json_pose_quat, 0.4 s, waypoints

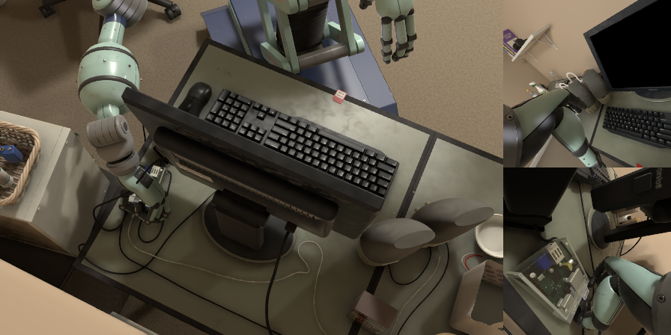R 593 -617 16, 36 -47 -81, 64 75 -15, 14, tips 16 26 106, 17 68 108, 7 43 74, -10 40 66. L 505 -93 330, 0 0 -100, -100 0 0, 96, tips 15 12 123, 21 -106 124, 4 -106 125, -13 -107 122. Camera 1006 -490 1240, -34 10 -94, 33 94 -2
{"right": {"position": [0.593, -0.617, 0.016], "rotation": [0.258, 0.306, 0.900, -0.173], "gripper": 0.014, "thumb": [0.016, 0.026, 0.106], "index": [0.017, 0.068, 0.108], "middle": [0.007, 0.043, 0.074], "ring": [-0.010, 0.040, 0.066]}, "left": {"position": [0.505, -0.093, 0.330], "rotation": [0.001, -0.708, 0.706, 0.000], "gripper": 0.096, "thumb": [0.015, 0.012, 0.123], "index": [0.021, -0.106, 0.124], "middle": [0.004, -0.106, 0.125], "ring": [-0.013, -0.107, 0.122]}}

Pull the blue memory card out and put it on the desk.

{"right": {"position": [0.597, -0.616, 0.016], "rotation": [0.258, 0.306, 0.900, -0.171], "gripper": 0.015, "thumb": [0.019, 0.025, 0.106]}}
